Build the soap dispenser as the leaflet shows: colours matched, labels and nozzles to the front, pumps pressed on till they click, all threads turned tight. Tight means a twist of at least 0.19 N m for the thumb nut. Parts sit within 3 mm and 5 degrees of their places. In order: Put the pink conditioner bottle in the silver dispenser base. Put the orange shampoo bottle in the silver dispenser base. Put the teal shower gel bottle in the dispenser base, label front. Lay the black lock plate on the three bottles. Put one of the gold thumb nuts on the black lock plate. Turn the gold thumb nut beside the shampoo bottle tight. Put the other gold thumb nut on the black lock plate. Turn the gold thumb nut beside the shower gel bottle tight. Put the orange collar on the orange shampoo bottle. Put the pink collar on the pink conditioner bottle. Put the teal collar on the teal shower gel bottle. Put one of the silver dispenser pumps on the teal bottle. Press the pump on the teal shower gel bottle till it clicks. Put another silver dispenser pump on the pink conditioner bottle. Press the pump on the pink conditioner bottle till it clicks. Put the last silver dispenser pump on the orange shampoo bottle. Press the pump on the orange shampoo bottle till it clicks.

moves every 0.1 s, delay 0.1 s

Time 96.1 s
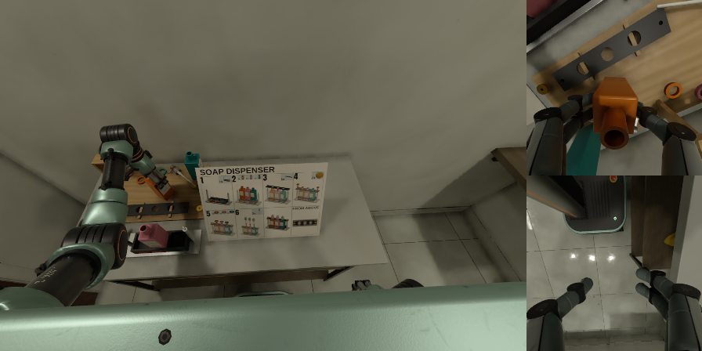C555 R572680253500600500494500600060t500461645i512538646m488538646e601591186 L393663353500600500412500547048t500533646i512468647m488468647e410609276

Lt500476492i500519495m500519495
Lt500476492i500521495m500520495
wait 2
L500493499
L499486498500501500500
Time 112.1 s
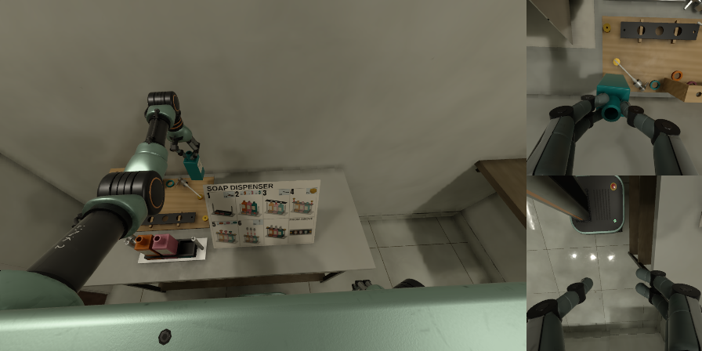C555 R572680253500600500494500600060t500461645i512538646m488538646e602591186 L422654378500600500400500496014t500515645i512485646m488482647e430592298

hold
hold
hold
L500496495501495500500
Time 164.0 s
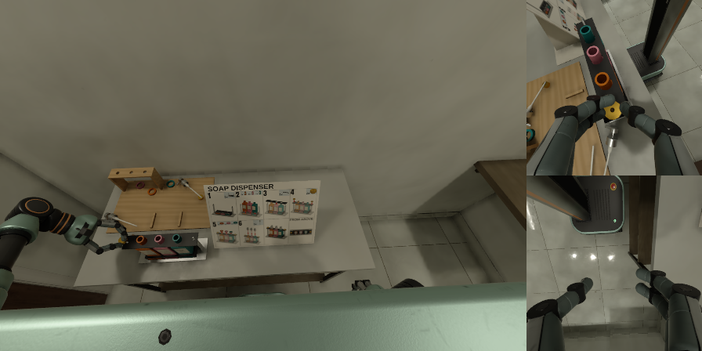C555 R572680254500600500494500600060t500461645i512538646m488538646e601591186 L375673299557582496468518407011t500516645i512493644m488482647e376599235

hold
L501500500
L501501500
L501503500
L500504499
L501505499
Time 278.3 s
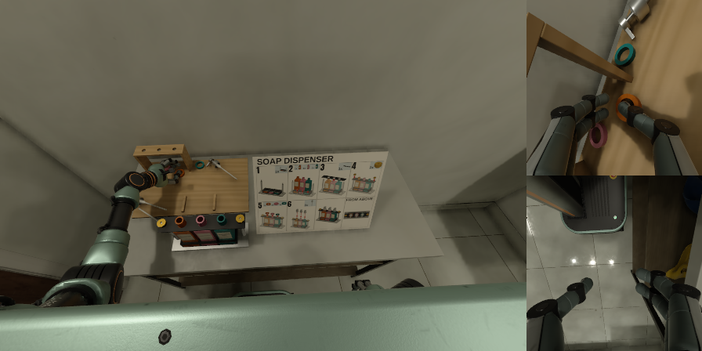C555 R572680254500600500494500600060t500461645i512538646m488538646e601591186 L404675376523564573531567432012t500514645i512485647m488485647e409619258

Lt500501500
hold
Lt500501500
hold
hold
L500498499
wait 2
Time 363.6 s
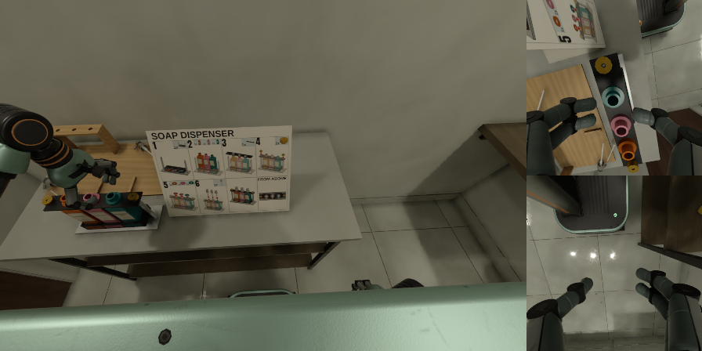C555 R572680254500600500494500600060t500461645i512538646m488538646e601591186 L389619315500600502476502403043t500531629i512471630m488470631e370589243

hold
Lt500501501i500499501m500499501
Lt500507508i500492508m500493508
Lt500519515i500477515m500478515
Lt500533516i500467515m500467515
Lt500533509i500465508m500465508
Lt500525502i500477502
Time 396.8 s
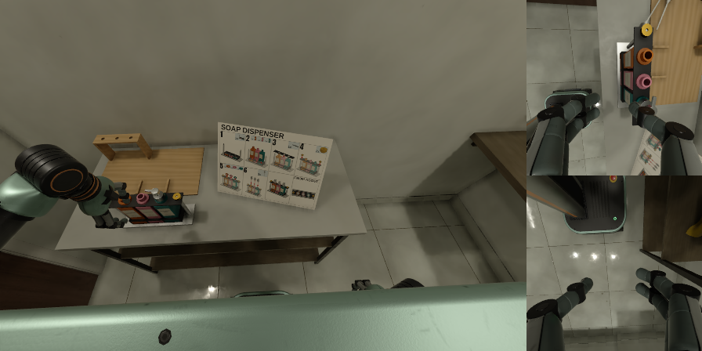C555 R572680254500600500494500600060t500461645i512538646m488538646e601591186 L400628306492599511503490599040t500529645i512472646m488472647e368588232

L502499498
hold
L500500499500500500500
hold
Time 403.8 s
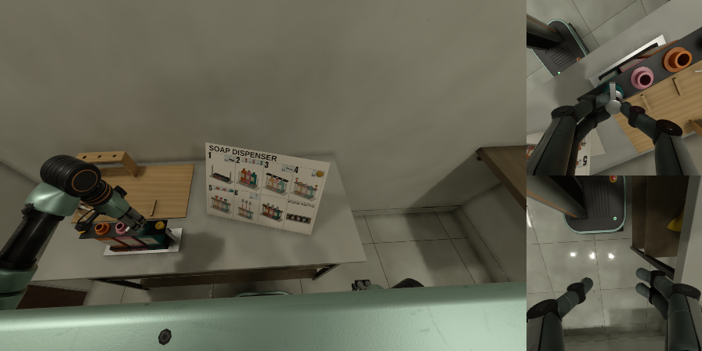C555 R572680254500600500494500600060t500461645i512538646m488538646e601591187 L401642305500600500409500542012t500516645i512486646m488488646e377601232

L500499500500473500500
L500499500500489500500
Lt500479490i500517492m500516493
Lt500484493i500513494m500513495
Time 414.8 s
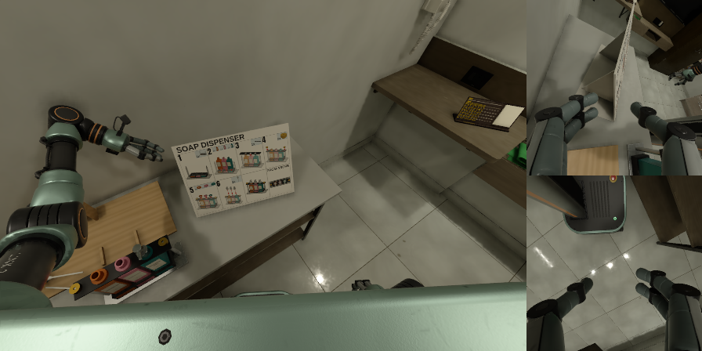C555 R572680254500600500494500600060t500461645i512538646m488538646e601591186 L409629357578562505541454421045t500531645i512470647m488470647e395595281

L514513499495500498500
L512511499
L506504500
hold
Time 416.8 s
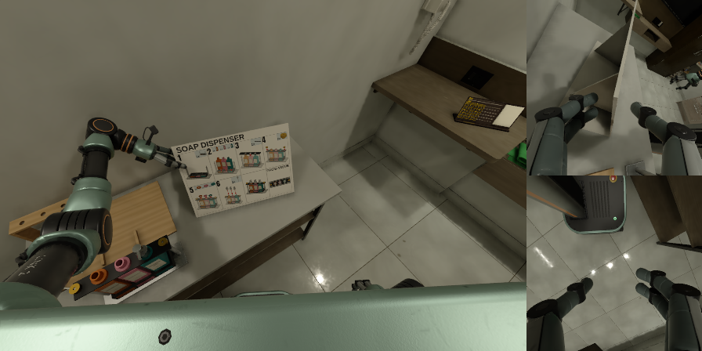C555 R572680254500600500494500600060t500461645i512538646m488538646e601591186 L425641357579561502541450424045t500531645i512470647m488470647e404601281

hold
Li500505500m500505500
Lt500495500i500505500m500505500
Lt500495500i500505500m500505500
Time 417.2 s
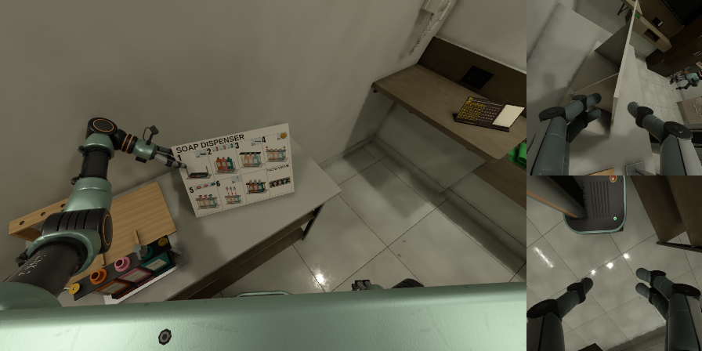C555 R572680254500600500494500600060t500461645i512538646m488538646e601591186 L425641357579561502541450424035t500527645i512474647m488474647e404601281

Li500505500m500505500
Lt500495500i500505500m500505500
Lt500496500i500505500m500505500
Lt500496500i500505500m500505500
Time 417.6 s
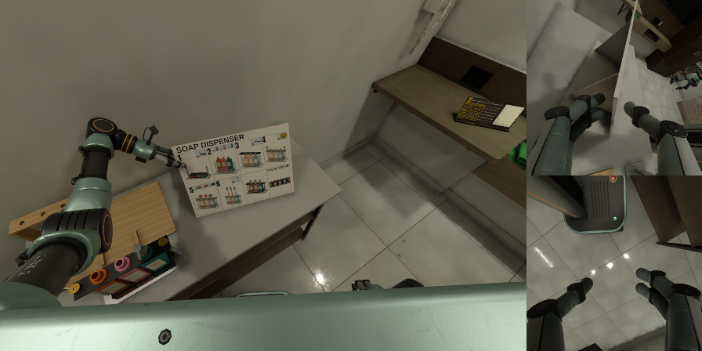C555 R572680254500600500494500600060t500461645i512538646m488538646e601591186 L425641357579561502541450424024t500521645i512480647m488480647e404601281

Lt500496500i500505500m500505500
Lt500496500i500505500m500505500
Lt500496500i500505500m500505500
Lt500496500i500505500m500505500
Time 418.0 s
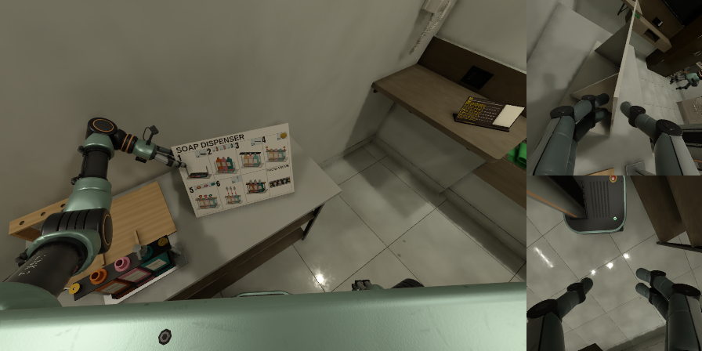C555 R572680254500600500494500600060t500461645i512538646m488538646e601591186 L424641357579561502541450424014t500516645i512486647m488486647e404601281

Lt500496500i500505500m500505500
Lt500496500i500505500m500505500
Lt500496500i500505500m500505500
Lt500496500i500505500m500506500
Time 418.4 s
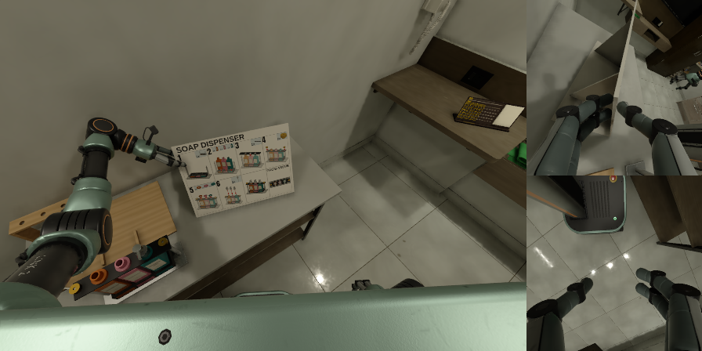C555 R572680254500600500494500600060t500461645i512538646m488538646e601591186 L424641357579561502541450424004t500512645i512491647m488491647e404601281

Lt500499500i500501500m500501500
Lt500496498i500503499m500504498
Lt500491495i500506496m500508495
Lt500488494i500508496m500511495
Lm500510495
Lt500489495i500507497m500511496
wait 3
L500499497500499500500
L499499494
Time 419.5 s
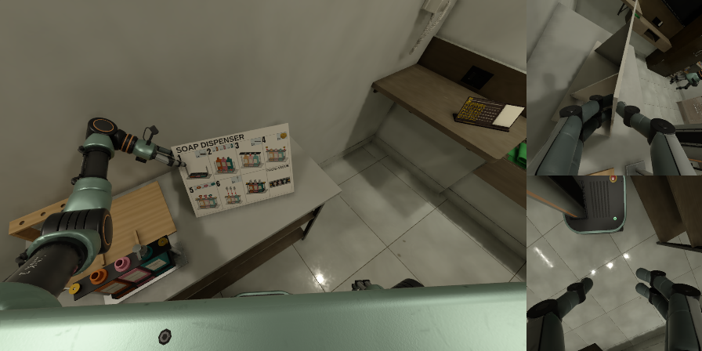C555 R572680253500600500494500600060t500461645i512538646m488538646e601591186 L425641357579561502540450424000t500509645i512495646m488493647e404601281

L498499490500497500500
L497499486500496500500
L497499483500496500500
L497499482500496500500
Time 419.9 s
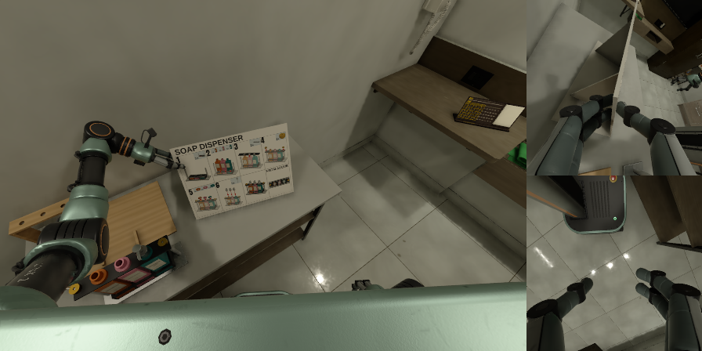C555 R572680253500600500494500600060t500461645i512538646m488538646e601591186 L424641354579561505543450425000t500509645i512495646m488493647e401605275

L497498482500496499500
L497498483500496499500
L497499483500495500500
L497499483500495500500
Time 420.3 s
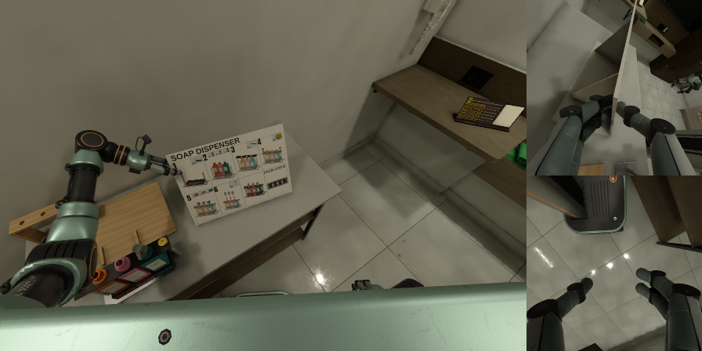C555 R572680254500600500494500600060t500461645i512538646m488538646e601591186 L423641348579561509547450428000t500509645i512495646m488493647e397609265

L497498482500496499500
L497498482500496499500
L497498483500496500500
L497498483500495500500
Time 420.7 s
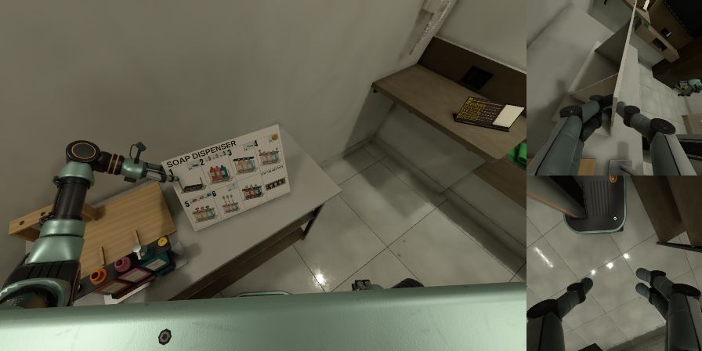C555 R572680254500600500494500600060t500461645i512538646m488538646e601591186 L422641341578561514552450431000t500509645i512495646m488493647e392610255

L497498483500495499500m500511494
L497499482500496499500
L496499483500496500500
L497499485500496500500
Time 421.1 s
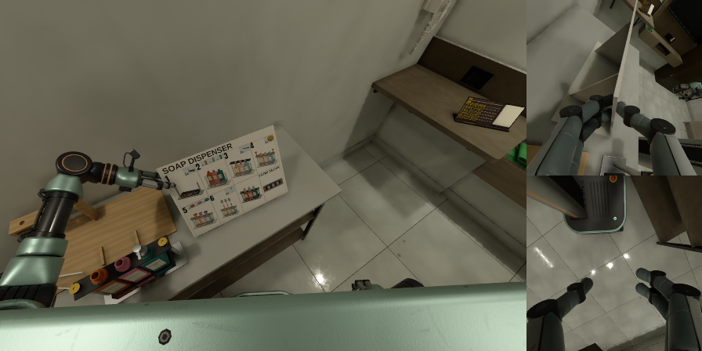C555 R572680254500600500494500600060t500461645i512538646m488538646e601591186 L420640335577561519556450434000t500509645i512495646m488493646e386608245

L498499488500497500500
L499499492
L500498496500499500500
hold
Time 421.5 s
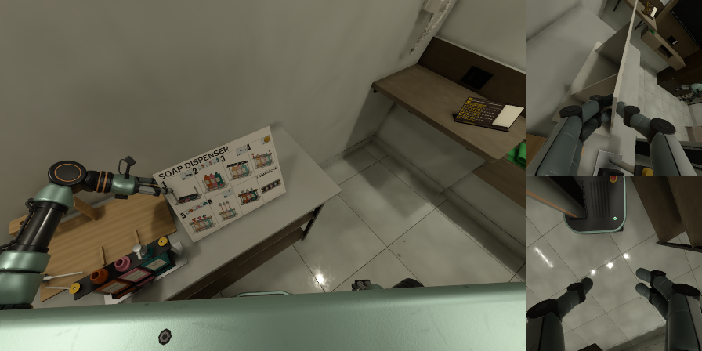C555 R572680254500600500494500600060t500461645i512538646m488538646e601591187 L420640330576561522559450436000t500509645i512495646m488493646e382605238

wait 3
Lt500494498i500503499m500506498
Lt500501500i500501500m500501500
Lt500502500i500498500m500499500
Lt500503500i500497500m500497500
Lt500503500i500496500m500496500
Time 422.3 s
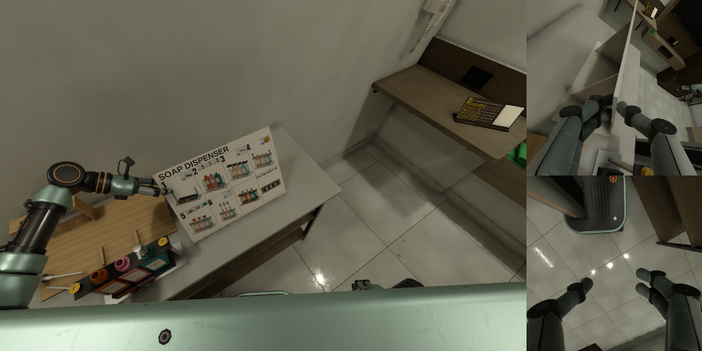C555 R572680254500600500494500600060t500461645i512538646m488538646e601591186 L419640330576561523559450437002t500511645i512494646m488491647e381605237

Lt500508500i500490500m500491499
Lt500508500i500488500m500490499
Lt500507500m500491500
hold
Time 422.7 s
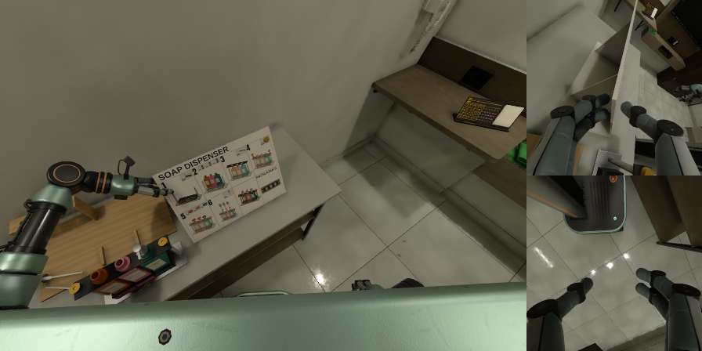C555 R572680254500600500494500600060t500461645i512538646m488538646e601591186 L419640330576561523559450437018t500519645i512484646m488483646e381605237

Li500497501
L497498499t500508500i500491500m500492500
L493494497t500510500i500489500m500490500
L485487495m500491500
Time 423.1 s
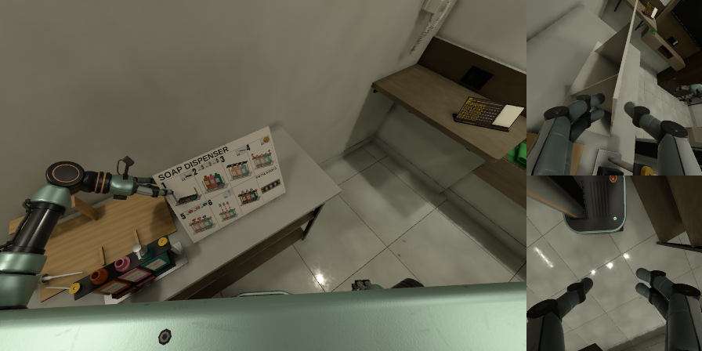C555 R572680254500600500494500600060t500461645i512538646m488538646e601591186 L419640330576561523559450437030t500524645i512477646m488477647e381605237

L477480492
L475479492
L481484493
L488490496
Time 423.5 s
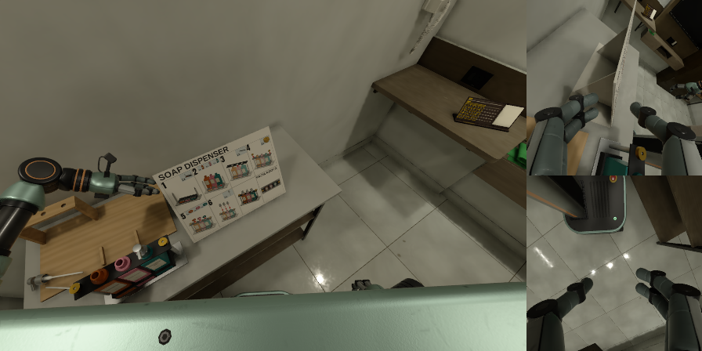C555 R572680254500600500494500600060t500461645i512538646m488538646e601591187 L410633327576561523560450437044t500531645i512470646m488470647e373596235

L496495498
hold
hold
hold
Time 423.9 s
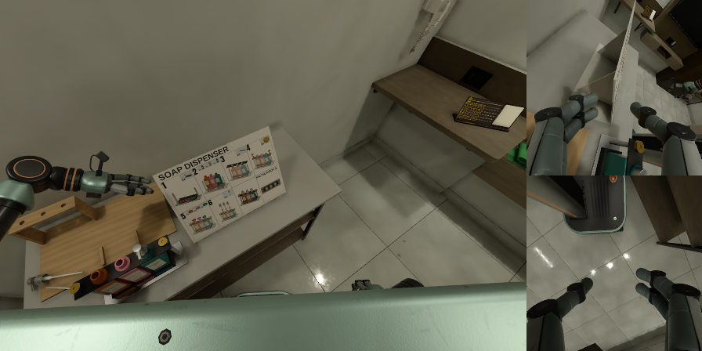C555 R572680254500600500494500600060t500461645i512538646m488538646e601591186 L408631326576561523559450437044t500531645i512470646m488470647e370592234

B500503503
B499511510
B498523521
B496535533
L493501499500500499500 B495546543
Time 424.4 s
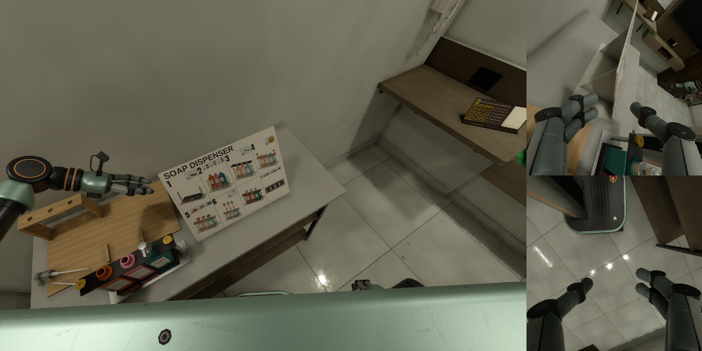C555 R571680254500600500494500600060t500461645i512538646m488538646e599591186 L407631326575562523560450437044t500531645i512470646m488470647e368592234

B494555551
B492564559
B491567563
B491568564
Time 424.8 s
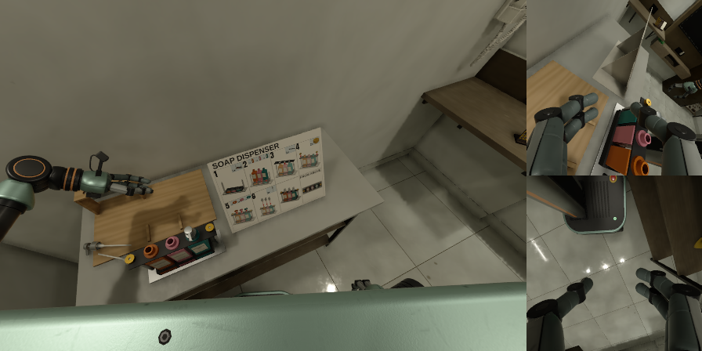C555 R572680253500600500494500600060t500461645i512538646m488538646e600591186 L407631326576561523559450437044t500531645i512470646m488470647e370592234

L501498497 B491567563
B492564560
B492561558
B493553551
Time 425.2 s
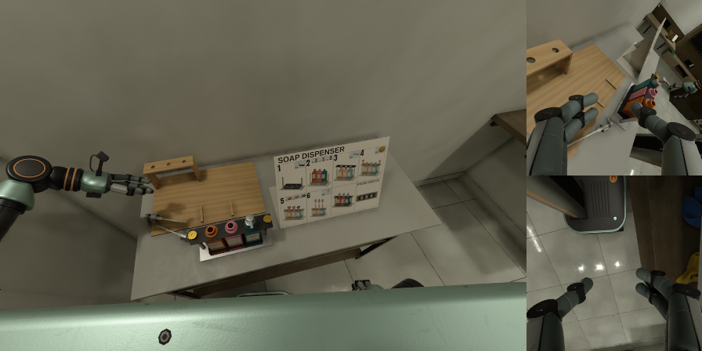C555 R572680253501600500494500600060t500461645i512538646m488538646e602591186 L408631326576561523559450437044t500531645i512470646m488470647e371592234

B495544542
B497533531
L505498499 B498521519
B499508508
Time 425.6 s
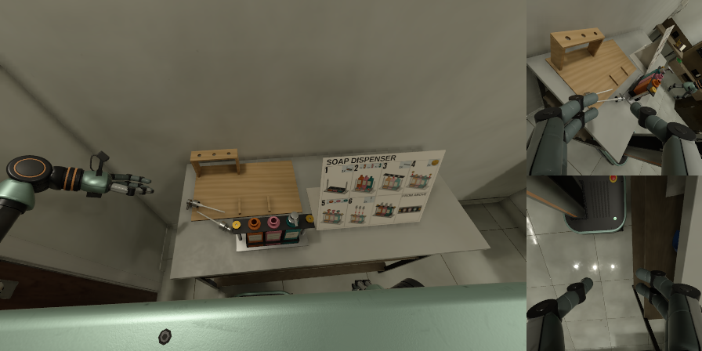C555 R573680254501600500494500600060t500461645i512538646m488538646e604591187 L409631327576561523559450437044t500531645i512470646m488470647e373592235

hold
hold
hold
hold
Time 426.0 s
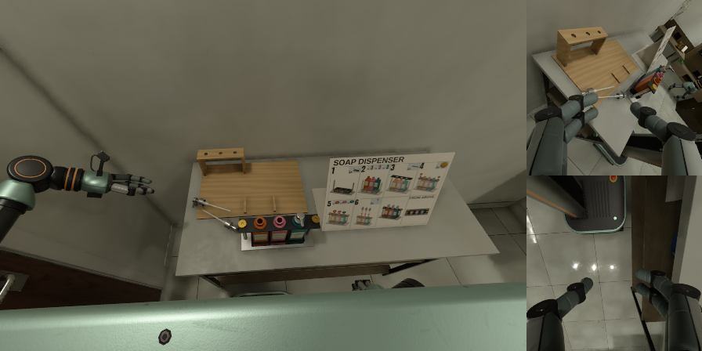C555 R572680254500600500494500600060t500461645i512538646m488538646e601591187 L408631327576561523559450437044t500531645i512470646m488470647e370592234

hold
hold
hold
hold
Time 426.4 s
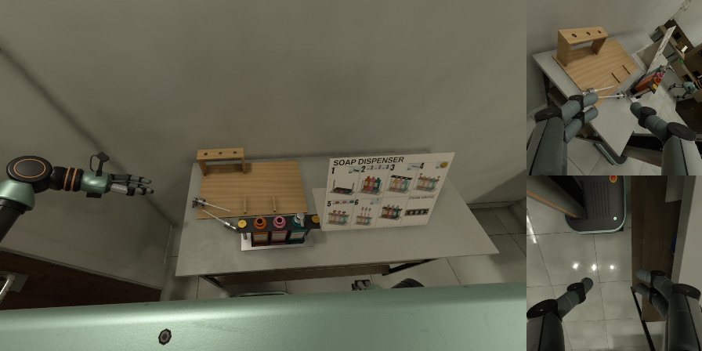C555 R572680254500600500494500600060t500461645i512538646m488538646e602591187 L408631327576561523559450437044t500531645i512470646m488470647e371592234

L503501501496497500500t500504500i500496500m500496500
L504505503491494501500
L506511506484489501500
L508516509478485501500
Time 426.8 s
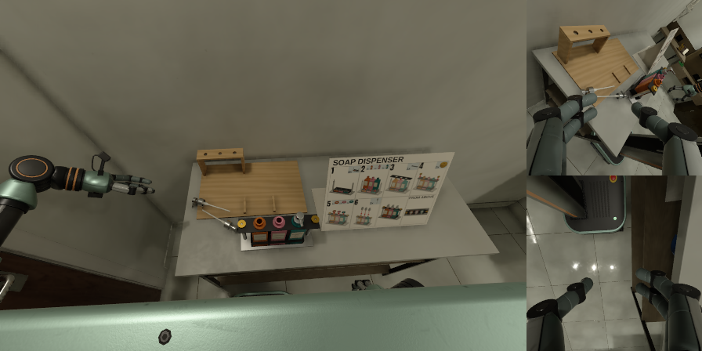C555 R572680254500600500494500600060t500461645i512538646m488538646e601591187 L408632327575563522562446443049t500533645i512467646m488467647e371594235

L510519511473481502500
L511520512471480503500
L511520513470479503500
L511521513470478503500
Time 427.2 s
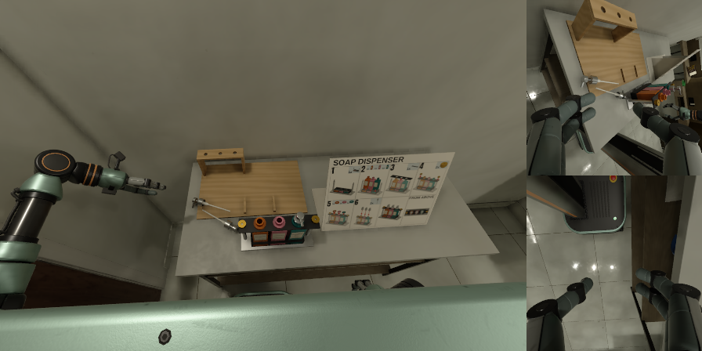C555 R572680254500600500494500600060t500461645i512538646m488538646e601591186 L412640331569571516572434480051t500535645i512466646m488466647e381604243

L511521512471478504500
L511521512471476505500
L511521512472475506500
L511520511474476507500
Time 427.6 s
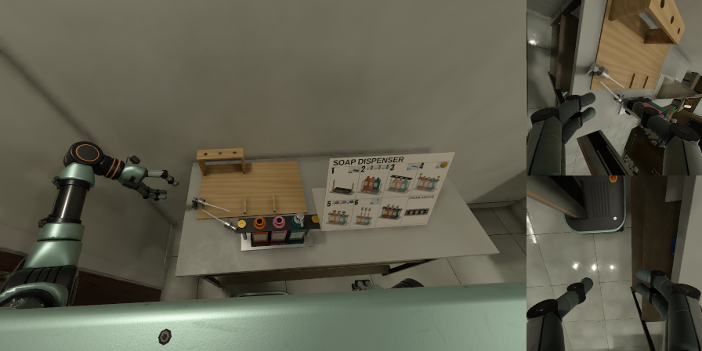C555 R572680254500600500494500600060t500461645i512538646m488538646e601591186 L416649336562578505573440532052t500535645i512466646m488466647e394611256

L511521512475476507500
L511521512475475508500
L511521512475475509500
L512522511475475510500
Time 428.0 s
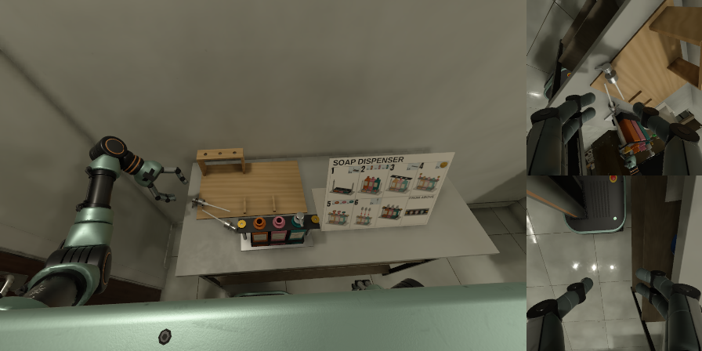C555 R572680254500600500494500600060t500461645i512538646m488538646e601591186 L420659341555583495559466573052t500535645i512466646m488466647e404612266

L513524509479478508500
L513525505484483507500
L510519501491491504500
L507512498
